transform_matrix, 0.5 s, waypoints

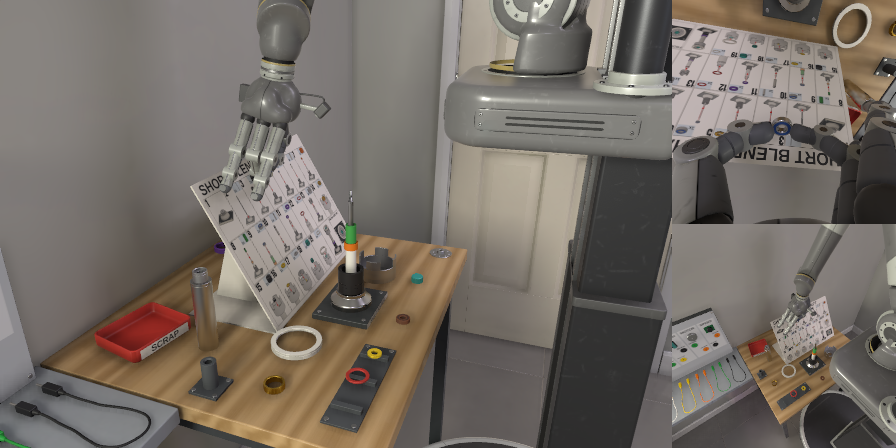R 509 28 1039, 18 2 -98, -8 100 1, 18, tips 0 -24 158, 30 108 170, 0 17 161, -30 104 173. Base. Camera 41 885 1326, 33 -86 -38, -94 -35 -1
matrix: -0.980 -0.080 0.180 0.509 -0.077 0.997 0.024 0.028 -0.182 0.010 -0.983 1.039; gripper: 0.018; thumb: 0.000 -0.024 0.158; index: 0.030 0.108 0.170; middle: 0.000 0.017 0.161; ring: -0.030 0.104 0.173
base: 0.000 0.000 0.000

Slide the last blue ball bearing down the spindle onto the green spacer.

matrix: -0.980 -0.080 0.180 0.509 -0.077 0.997 0.024 0.028 -0.181 0.010 -0.983 1.039; gripper: 0.003; thumb: 0.000 -0.019 0.156; middle: 0.000 0.009 0.157; ring: -0.030 0.109 0.169
base: -0.071 0.000 0.000
